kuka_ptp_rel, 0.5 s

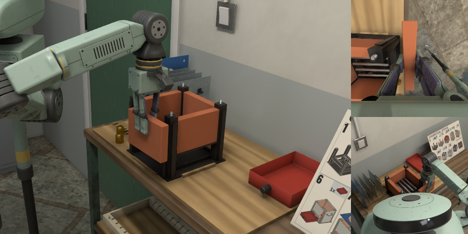R joints 91 112 -60 119 -56 104 90, 539 -138 180, -1 -1 -100, -78 -62 1, 22. Torso joints 605. Base. Camera 584 -1082 600, 3 92 -39, 100 -1 4

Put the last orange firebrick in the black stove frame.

PTP_REL {A1 -5.11, A2 -0.25, A3 3.99, A4 6.62, A5 3.15, A6 -1.73, A7 12.01}
GRIP(0.1)
SET_torso({t1 -1.2})
